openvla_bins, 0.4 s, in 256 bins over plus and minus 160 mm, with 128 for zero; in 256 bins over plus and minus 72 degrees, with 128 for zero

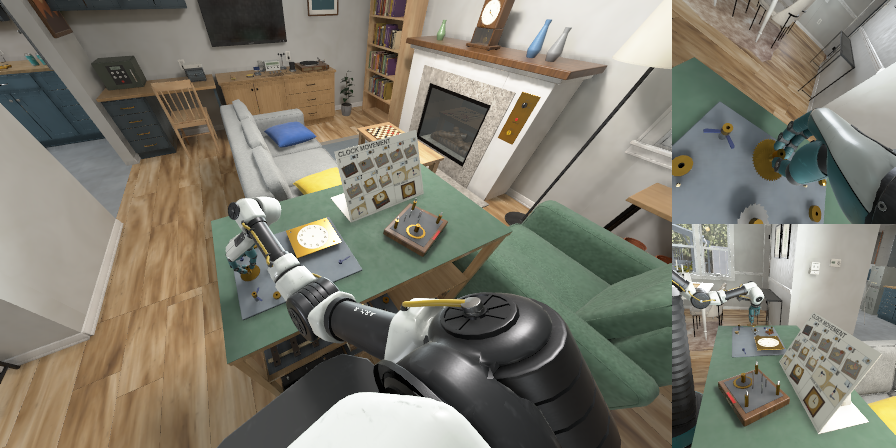R -287 140 727, 0 70 72, -90 32 -30, 6, tips 16 36 124, 23 59 125, 6 55 125, -10 40 61, -21 40 55. Base. Head -35 46. Camera 698, 0 -69 -72

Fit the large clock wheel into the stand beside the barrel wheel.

195 97 131 128 155 157 0 128 132 126 128 126 128 128 126 127 128 128 126 128 129 126 128 128 128 128 128
